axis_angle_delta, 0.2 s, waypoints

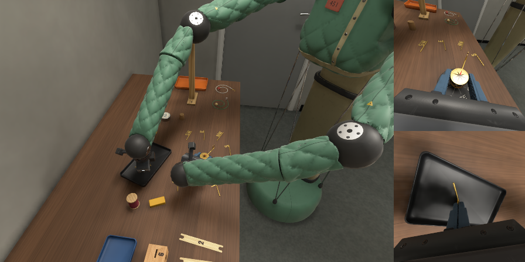R 943 -159 24, -14 -32 -94, -39 -85 35, 1. L 722 -45 49, -74 -46 -49, -53 85 0, 40. Camera 1082 464 804, -39 -61 -69, -85 53 0

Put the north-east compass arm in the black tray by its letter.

right position: 0.0 0.0 0.0; rotation: 0.44 0.89 -0.11 0.1; gripper: 2.2
left position: 0.0 0.1 -0.1; rotation: 0.39 -0.91 -0.16 0.2; gripper: 3.0
